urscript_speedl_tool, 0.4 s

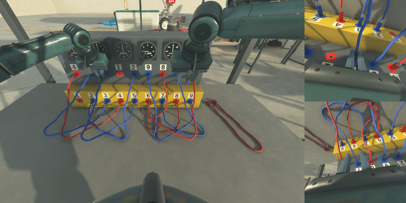R 116 217 389, 0 91 42, -100 0 1, 28. L -245 266 514, 1 91 41, -100 0 2, 8. Base. Head 0 40. Camera 446, 0 64 77, 100 0 0

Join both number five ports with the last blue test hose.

speedl(in_tool([0.000, 0.000, 0.000, 0.00, 0.00, 0.00]), a=5) # right
rq_move(191) # right
speedl(in_tool([0.008, 0.000, -0.004, 0.00, 0.00, 0.01]), a=5) # left
rq_move(191) # left
set_base([0.000, 0.000, 0.001])
set_head([0.00, 0.00])
